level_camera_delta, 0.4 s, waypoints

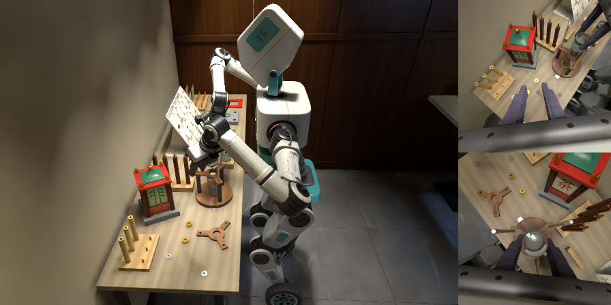R -105 817 1192, -19 97 -17, -66 0 75, 51. L -135 692 916, -33 87 38, 76 0 65, 34. Base. Camera 1060, -2 56 83, 100 3 0

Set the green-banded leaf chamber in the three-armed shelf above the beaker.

R500531501500500501487 L500500501501500500500 B499500500
